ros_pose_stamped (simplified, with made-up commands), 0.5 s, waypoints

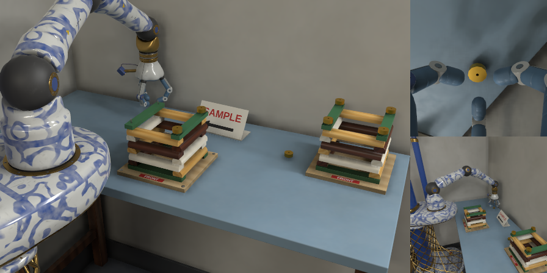R 618 220 832, 0 0 -100, 98 21 0, 37, tips 0 -26 132, 23 13 132, -23 13 133. Base. Camera -430 -826 1463, 70 55 -46, 61 -79 0
pose: {position: {x: 0.6181, y: 0.2195, z: 0.8318}, orientation: {x: -0.627, y: -0.779, z: 0.002, w: 0.001}}
gripper: {position: 0.0367}
thumb: {thumb_x: 0.0000, thumb_y: -0.0260, thumb_z: 0.1322}
index: {index_x: 0.0232, index_y: 0.0134, index_z: 0.1322}
middle: {middle_x: -0.0226, middle_y: 0.0134, middle_z: 0.1325}
base: {forward: 0.0000, left: 0.0000, turn_left: 0.000}

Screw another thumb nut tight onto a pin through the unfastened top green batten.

pose: {position: {x: 0.6180, y: 0.2185, z: 0.8024}, orientation: {x: -0.629, y: -0.778, z: 0.000, w: 0.001}}
index: {index_x: 0.0239, index_y: 0.0132, index_z: 0.1323}
middle: {middle_x: -0.0226, middle_y: 0.0141, middle_z: 0.1325}
base: {forward: 0.0000, left: -0.0001, turn_left: 0.000}
